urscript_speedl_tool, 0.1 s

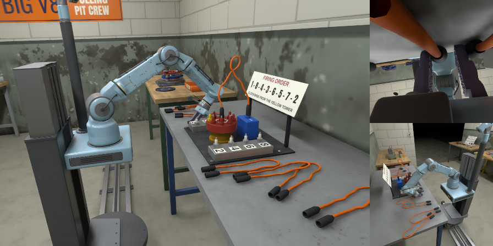R 29 432 1280, -65 72 -26, 38 1 -93, 27. Base. Camera 1297, -1 33 94, 100 3 0

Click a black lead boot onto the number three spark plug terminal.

speedl(in_tool([0.000, 0.000, 0.000, 0.00, 0.00, 0.00]), a=5)
rq_move(254)
set_base([0.000, 0.000, 0.00])
